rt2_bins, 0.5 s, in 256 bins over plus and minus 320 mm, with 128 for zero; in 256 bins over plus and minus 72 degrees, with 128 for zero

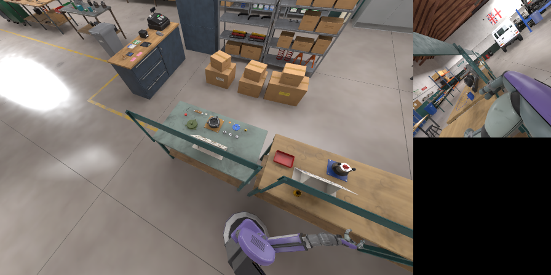R 591 -311 302, 98 -13 -14, -11 -99 10, 66, tips 15 7 122, 23 89 123, 6 87 123, -8 32 78, -18 32 70. Base. Camera -53 457 1626, 25 41 -88, 76 -65 -9

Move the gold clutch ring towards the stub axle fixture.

0 145 164 109 132 142 129 75 128 128 128 128 128 128 128 128 128 128 128 128 128 128 128 128 128 128
